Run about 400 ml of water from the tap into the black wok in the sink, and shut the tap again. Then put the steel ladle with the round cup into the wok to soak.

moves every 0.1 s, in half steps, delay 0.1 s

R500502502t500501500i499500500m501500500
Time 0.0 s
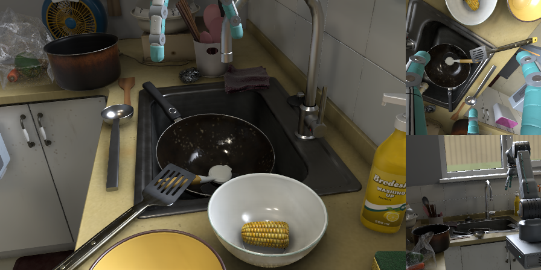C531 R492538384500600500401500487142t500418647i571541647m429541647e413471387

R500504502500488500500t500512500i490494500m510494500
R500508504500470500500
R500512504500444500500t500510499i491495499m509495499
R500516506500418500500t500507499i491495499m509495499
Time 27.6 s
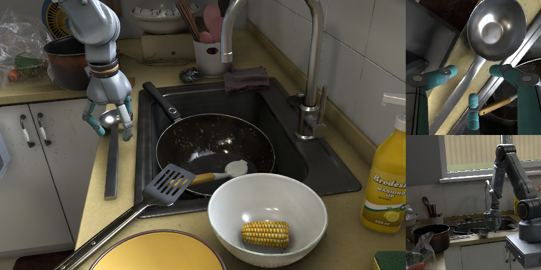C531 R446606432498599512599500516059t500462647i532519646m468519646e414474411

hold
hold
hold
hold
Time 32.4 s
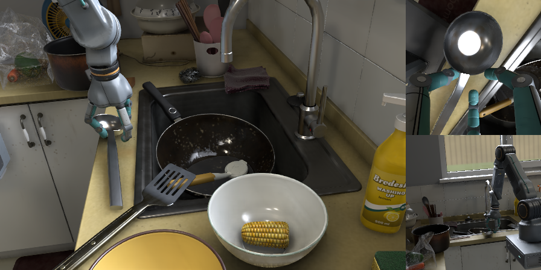C531 R446606433498599512599500516043t500468646i524515646m475514646e414475411

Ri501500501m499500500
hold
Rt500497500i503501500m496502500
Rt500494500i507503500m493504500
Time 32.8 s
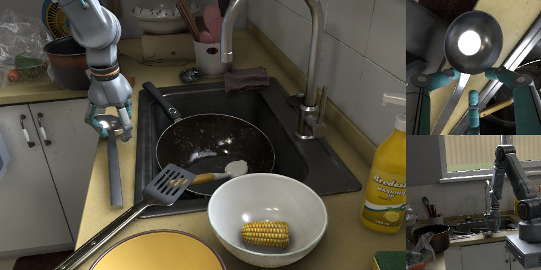C531 R446606433498599512599500516045t500468646i526515646m474515646e414475411

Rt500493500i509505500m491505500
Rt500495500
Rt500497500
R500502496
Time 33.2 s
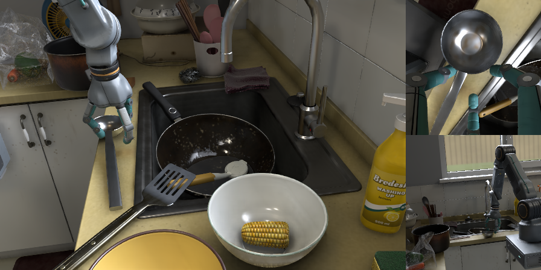C531 R446606433498599512599500516063t500460646i534520646m466520646e414475411

R501502486500498500500
R502502474500494500500
R505502460500492500500
R508502450500490500500
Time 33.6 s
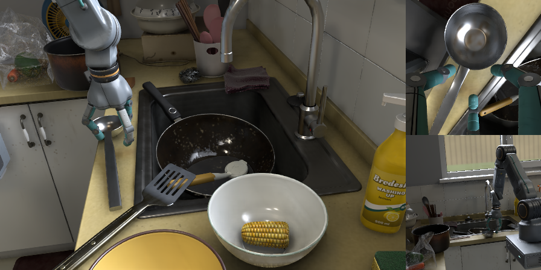C531 R447606428498599512598500519064t500460646i535520646m465520646e415474409

R508502446500490500500
R506502450500492500500
R503502460500492500500
R502502470
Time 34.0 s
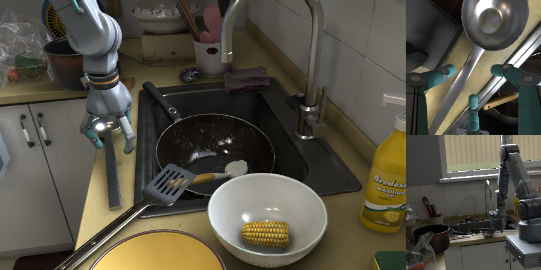C531 R448606420497599512597500524064t500460646i535520646m465520646e416474403

hold
hold
hold
R496502502500498500500
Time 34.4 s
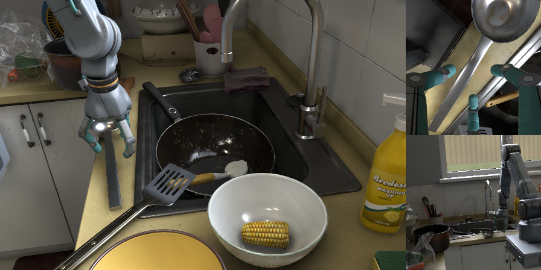C531 R448606418497599512597500525064t500460646i535520646m465520646e416474402

R492502503
R488502503500498500500
R488502503500498500500
hold
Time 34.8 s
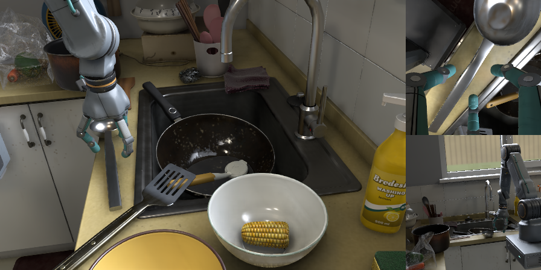C531 R446606418497599512597500526064t500460646i535520646m465520646e415474402

hold
R498502502
hold
hold
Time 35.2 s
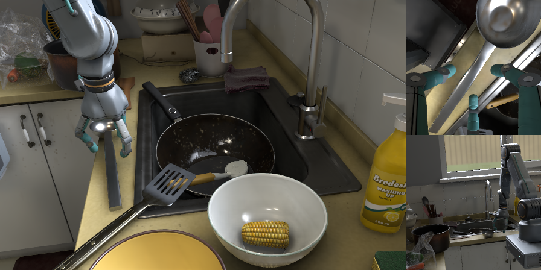C531 R446606419497599512596500527064t500460646i535520646m465520646e415473403

Rt500505500i496498500m504498500
hold
Rt500505500i496498500
Rt500505500i496498500m504498500
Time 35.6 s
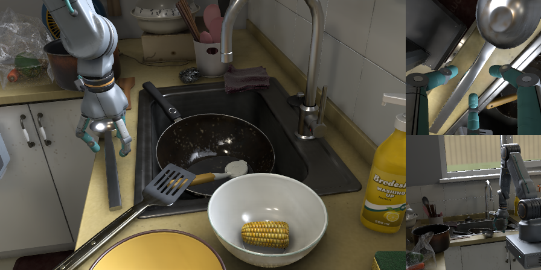C531 R446606419497599512596500527056t500464646i531518646m468518646e415473403

Rt500505500i496498500
Rt500505500i496498500m504498500
Rt500505500i496498500m503498500
Rt500505500i497498500m503498500
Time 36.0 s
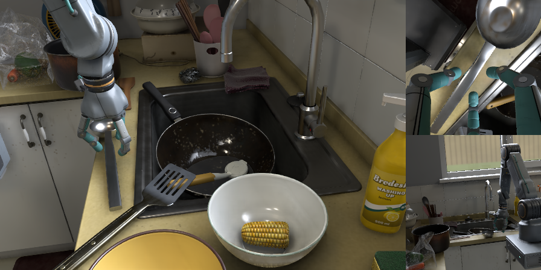C531 R446606419497599512596500527045t500471646i527516646m473516646e415473403

Rt500505500i497498500m503498500
Rt500505500i497498500m503498500
Rt500505500i497498500m503498500
Rt500499500i497498500m503498500
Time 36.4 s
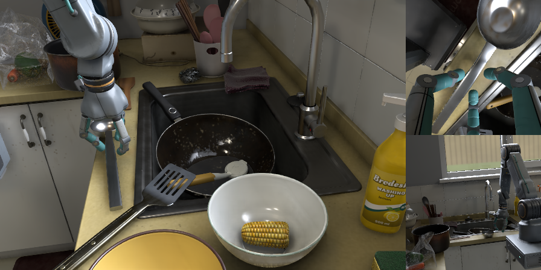C531 R446606419497599512596500527034t500477647i523513646m476513646e415473403

Rt500498500i497498500m503498500
Ri497498500m503498500
Ri497498500m499501500
Rt500504499i497498499m503498499
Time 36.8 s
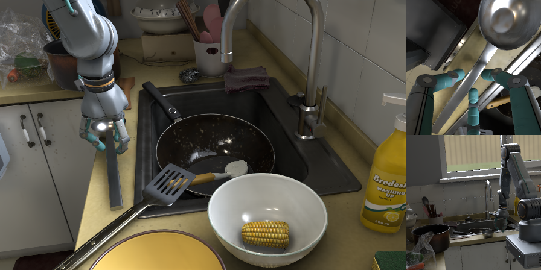C531 R446606419497599512596500527032t500475647i519511646m479512646e415473403

Rt500510497i491495496m510494496
Rt500515494i485491492m517490492
Rt500514494i485491492m515491492
Rt500515494i489492494m512491494
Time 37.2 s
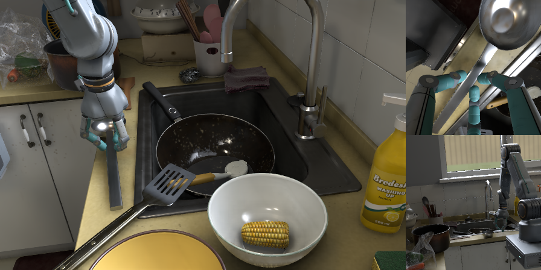C531 R446606419497599512596500527014t500479646i509509642m491510642e415473403

R500500500
R500490500
R500476500
R504456502500498498500
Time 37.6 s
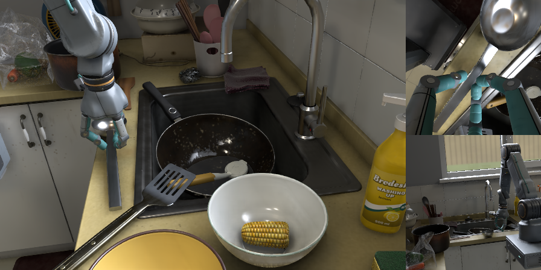C531 R446604418497599512596500527013t500480646i508510642m493510642e414472402

R510440503500496496500
R518432503501492492500
R526434504501490488500
R528444504501492488500
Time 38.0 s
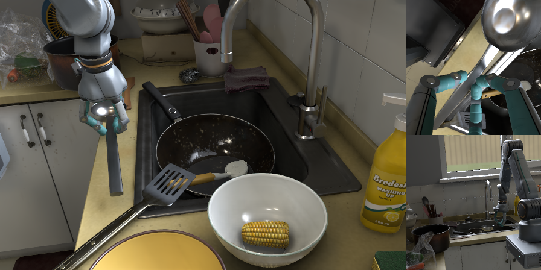C531 R449593419500599512595496530013t500480646i508510642m493510642e405467400

R524458504501492490500
R516474503
hold
hold
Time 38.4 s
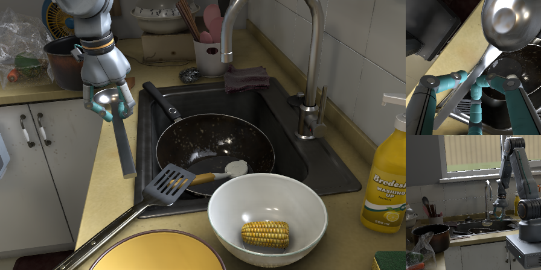C531 R452587419504599513594492534013t500480646i508510642m493510642e401465399

hold
R522506506498496496500
R547512510495490492500
R577520516491484489500
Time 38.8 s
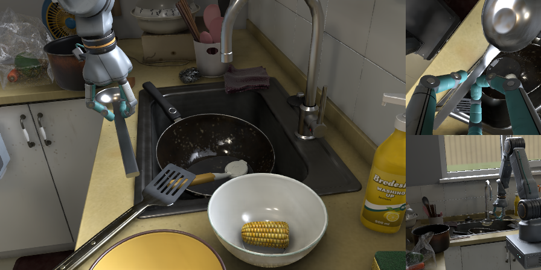C531 R455588420506599512593490536013t500480646i508510642m493510642e403466400

R595524518489478487500
R607528521487476485500
R611528521487476483500
R611530523487476481500
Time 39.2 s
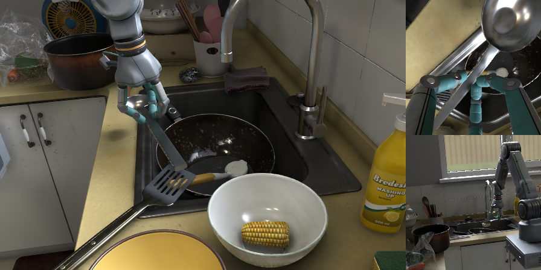C531 R473592423512599506586486549013t500480646i508510642m493510642e414473404

R611534521487476481500
R607544519489478481500
R601556516493480481500
R589570513499484482500
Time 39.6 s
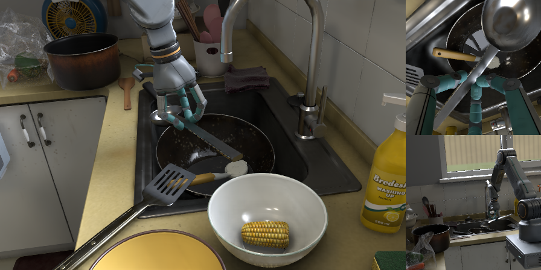C531 R495601426523597502576481562013t500480646i508510642m493510642e426483408

R578584508503488482500
R568596505507492485500
R560602503509496487500
R550598502511498491500
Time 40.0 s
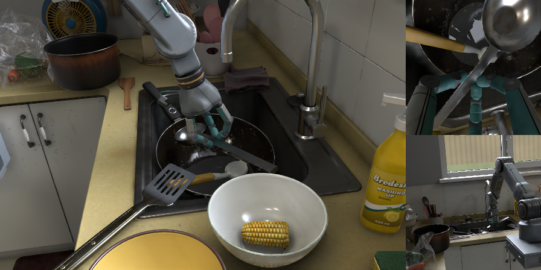C531 R506615427530595506571473565013t500480646i508510642m493510642e437496410

R540588499510498495500
R530570500508500499500
R520554500508500501500
R512542501506500502500
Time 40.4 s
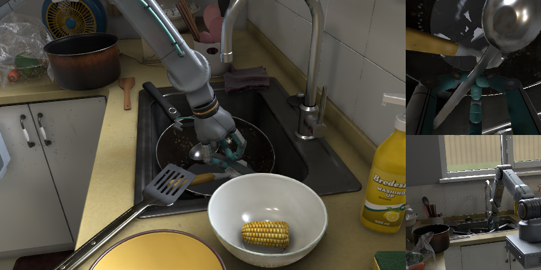C531 R512628427531594511570469564013t500480646i508510643m493510642e445508409

R508534501506500502500
R506522500
hold
hold
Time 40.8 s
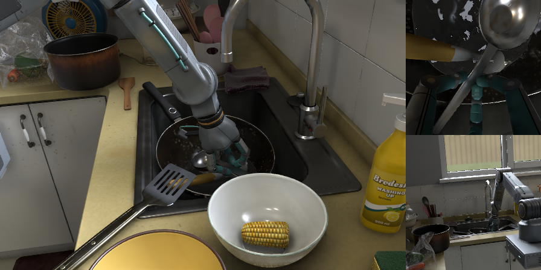C531 R513632428530594514571468563013t500481645i508510643m494511642e447511408

hold
hold
R500502500
hold
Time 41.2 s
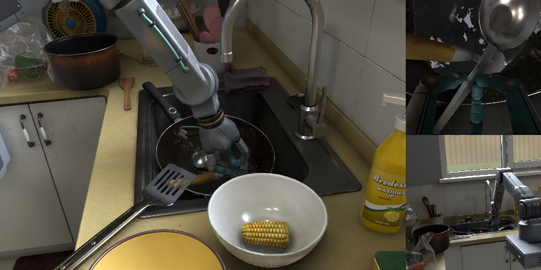C531 R513632428530594514571468563013t500481645i508510643m494511642e447511408

hold
hold
hold
hold
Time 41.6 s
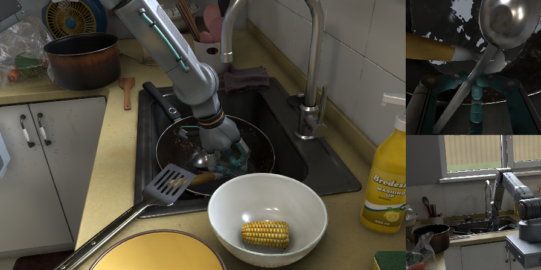C531 R514632428530594514571468563013t500481645i508510643m494511642e447511408

hold
hold
Rt500512495i493492495m505493496
R498504498t500503498i502497499m497498500
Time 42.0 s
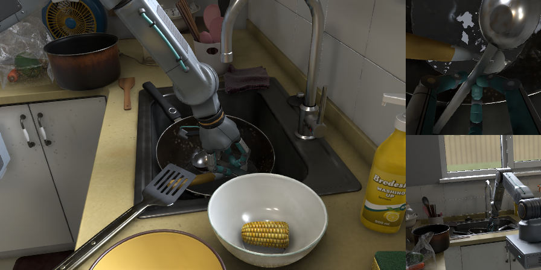C531 R514632428530594514571468563013t500481645i508510643m494511642e447511408

R498506498t500488501i516506503m483506504
Rt500479501i525511504m474511504
Rt500480501i525510503m475509503
Rt500489500i515506501
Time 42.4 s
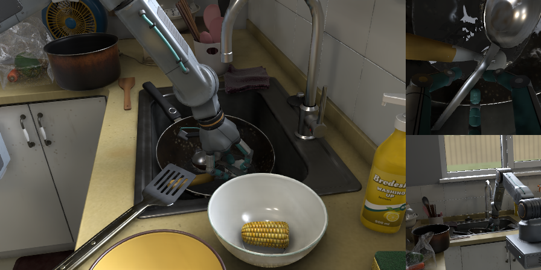C531 R514633427530594513571468563059t500461646i532519646m469520646e447512408

hold
hold
hold
hold
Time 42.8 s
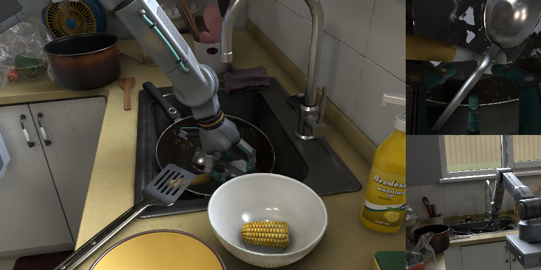C531 R513633427530594513571468563065t500459646i535521646m465521646e447512408

hold
R498498500
R496492498
R488472495
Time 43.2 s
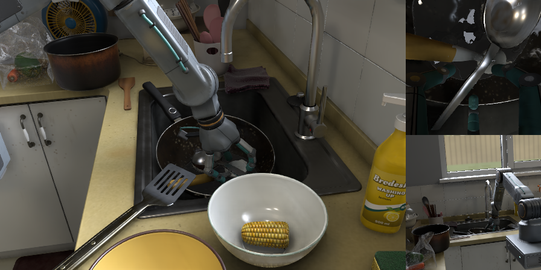C531 R513631427531594513571468563066t500459646i535521646m465521646e447511408

R479450492500498502500
R465424487498496504500
R449410484498494506500
R433404481495492508500
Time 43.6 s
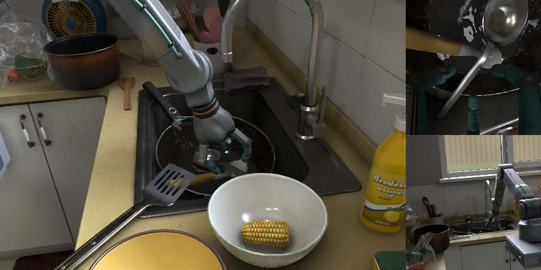C531 R508620425529595513570470565066t500459646i535521646m465521646e441501406

R423406480495488512500
R417408479493484515500
R413410479491480517500
R413412479489474517500
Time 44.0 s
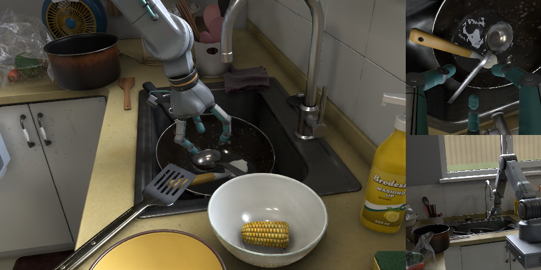C531 R492602421519597512565478573066t500459646i535521646m465521646e429485403

R415412479487468517500
R421412480485464517500
R427414480485464517500
R433418483485464517500
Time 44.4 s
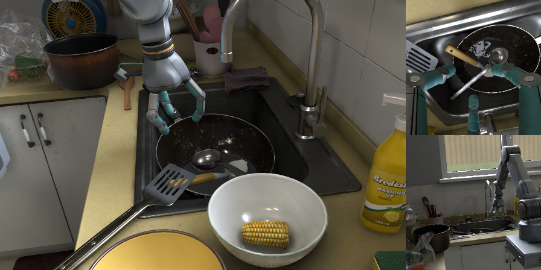C531 R480588418510599507552489585066t500459646i535521646m465521646e416474401

R439426485487466515500
R449438488489472513500
R461454489491478509500
R476472494
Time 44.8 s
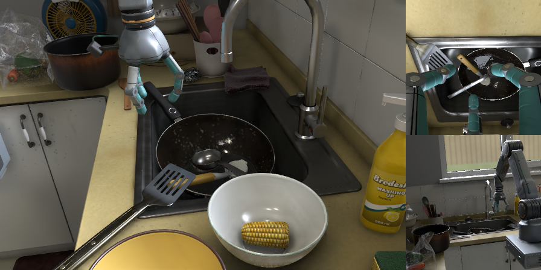C531 R470577416502600501537498593066t500459646i535521646m465521646e407468400

R488490497496494504500
hold
hold
hold
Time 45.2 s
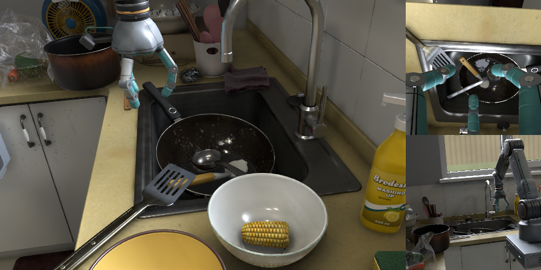C531 R468575415500600500534500594066t500459646i535521646m465521646e406468400

hold
hold
hold
hold
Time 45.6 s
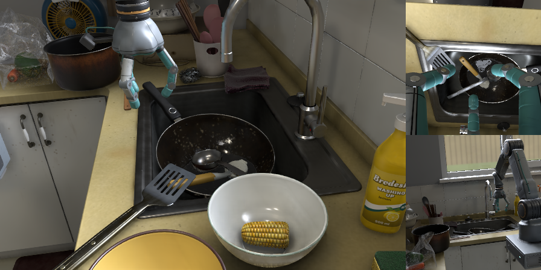C531 R468575415500600500534500594066t500459646i535521646m465521646e406468400

hold
hold
hold
hold
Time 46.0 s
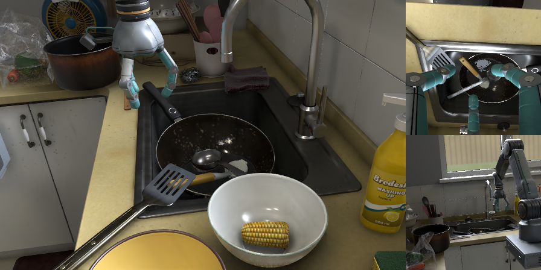C531 R468575415500600500534500594066t500459646i535521646m465521646e406468400

hold
hold
hold
hold
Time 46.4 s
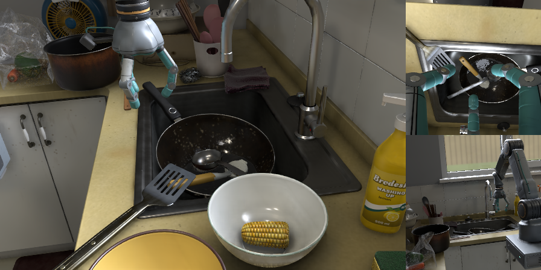C531 R468575415500600500534500594066t500459646i535521646m465521646e406468400

hold
hold
hold
hold
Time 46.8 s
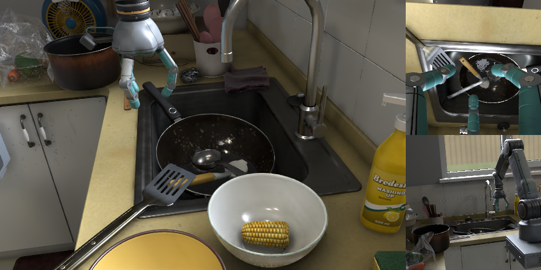C531 R468575415500600500534500594066t500459646i535521646m465521646e406468400

hold
hold
hold
hold
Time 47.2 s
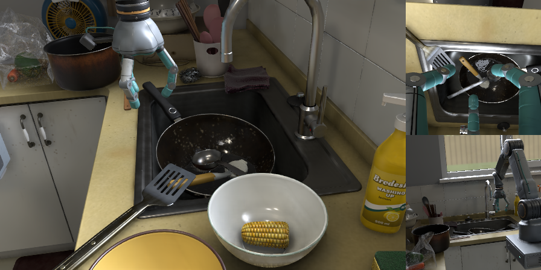C531 R468575415500600500534500594066t500459646i535521646m465521646e406468400

hold
hold
hold
hold
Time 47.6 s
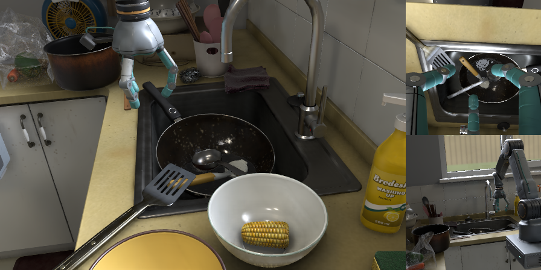C531 R468575415500600500534500594066t500459646i535521646m465521646e406468400

hold
hold
hold
hold
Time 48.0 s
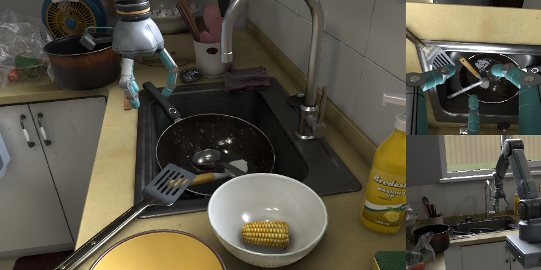C531 R468575415500600500534500594066t500459646i535521646m465521646e406468400

hold
hold
hold
hold
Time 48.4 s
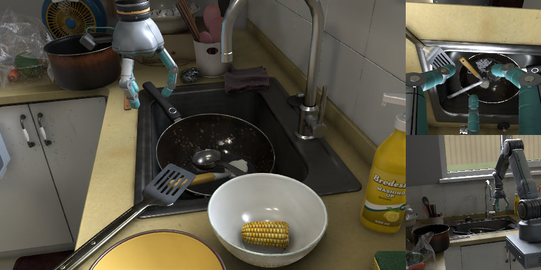C531 R468575415500600500534500594066t500459646i535521646m465521646e406468400

hold
hold
hold
hold
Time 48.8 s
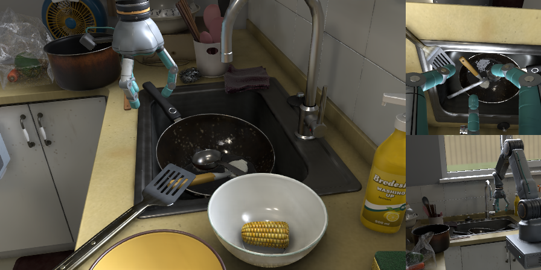C531 R468575415500600500534500594066t500459646i535521646m465521646e406468400

hold
hold
hold
hold
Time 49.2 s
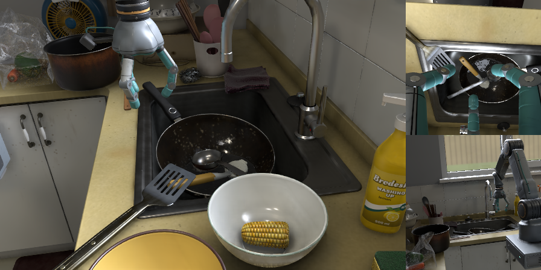C531 R468575415500600500534500594066t500459646i535521646m465521646e406468400

hold
hold
hold
hold
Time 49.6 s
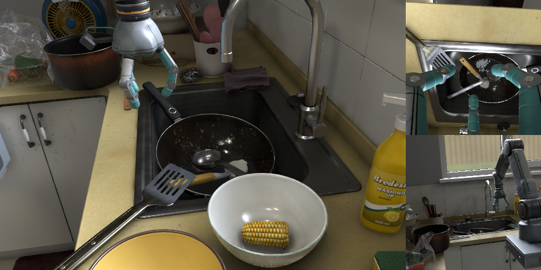C531 R468575415500600500534500594066t500459646i535521646m465521646e406468400

hold
hold
hold
hold
